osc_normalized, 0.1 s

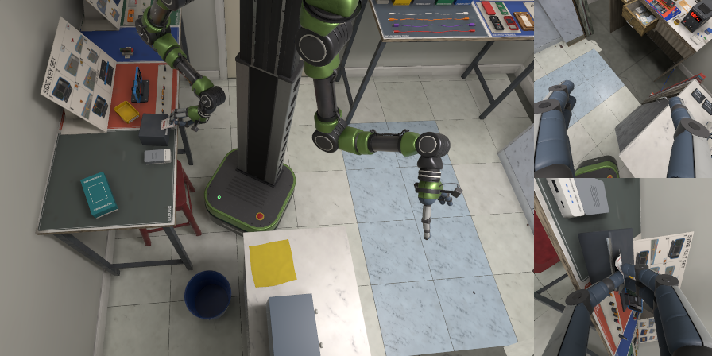R 186 -284 108, 39 -82 -42, 19 -38 91, 0, tips 0 -6 144, 12 6 146, -12 6 146. L 252 739 346, 20 61 -77, 97 -23 7, 126, tips 0 75 145, 12 -74 147, -12 -74 147. Base. Camera 856 377 1332, -44 -14 -89, -43 90 6

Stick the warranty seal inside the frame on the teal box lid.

[0.065, 0.120, 0.033, 0.007, 0.138, 0.130, 1.00, 0.000, 0.000, 0.000, 0.000, 0.000, 0.000, 0.000, 0.000, 0.000, 0.001, -0.002, 0.001, 0.000, 0.000, 0.000, -1.00, 0.000, 0.000, 0.000, 0.000, 0.000, 0.000, 0.000, 0.000, 0.000, 0.000, 0.000, 0.000]
